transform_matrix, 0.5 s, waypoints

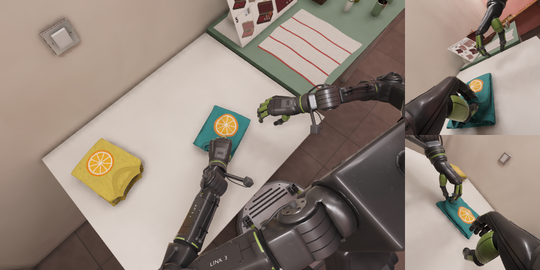R 360 -18 99, 14 14 -98, 70 69 20, 40, tips 15 20 124, 21 74 125, 4 74 125, -13 75 122, -27 77 110. L 371 167 56, 27 -28 -92, -68 63 -39, 0, tips 17 -43 122, 21 -58 125, 4 -59 125, -13 -54 122, -28 -55 109. Base. Camera 109 400 942, 37 -20 -91, -55 -84 -4
right matrix: -0.700 0.700 0.141 0.360 0.714 0.685 0.141 -0.018 0.002 0.199 -0.980 0.099; gripper: 0.040; thumb: 0.015 0.020 0.124; index: 0.021 0.074 0.125; middle: 0.004 0.074 0.125; ring: -0.013 0.075 0.122; little: -0.027 0.077 0.110
left matrix: -0.687 -0.675 0.268 0.371 -0.726 0.626 -0.285 0.167 0.025 -0.390 -0.920 0.056; gripper: 0.000; thumb: 0.017 -0.043 0.122; index: 0.021 -0.058 0.125; middle: 0.004 -0.059 0.125; ring: -0.013 -0.054 0.122; little: -0.028 -0.055 0.109
base: 0.000 0.000 0.000

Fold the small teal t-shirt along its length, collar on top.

right ring: -0.013 0.076 0.122
left matrix: -0.757 -0.548 0.355 0.359 -0.653 0.623 -0.431 0.177 0.015 -0.558 -0.830 0.049; thumb: 0.016 -0.052 0.119; index: 0.020 -0.048 0.122; middle: 0.004 -0.054 0.123; ring: -0.013 -0.053 0.122
base: 0.000 0.000 -0.001
